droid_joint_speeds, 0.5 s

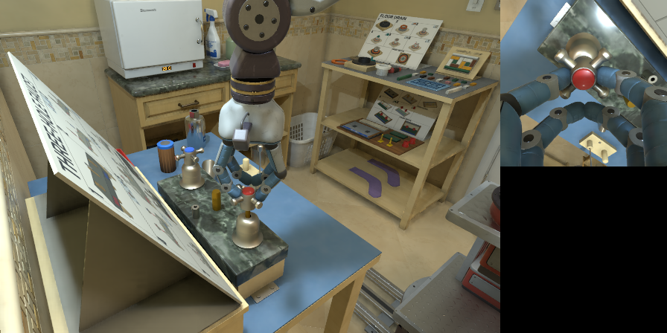R joints 29 31 90 0 59 16, 799 -292 175, -1 0 -100, 71 -70 0, 20, tips 18 -17 146, 18 18 146, -18 6 142, -18 -5 143. Torso joints 404. Base. Camera 1054 41 467, -52 -68 -52, -81 59 3

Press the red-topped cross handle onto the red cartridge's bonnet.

[0.00, 0.03, 0.03, 0.00, -0.06, 0.00, 0.96, 0.000, 0.000, 0.000, 0.000, 0.000, 0.000, 0.000, 0.000, 0.000, 0.000, 0.000, 0.000, 0.000, 0.000, 0.000, 0.000]
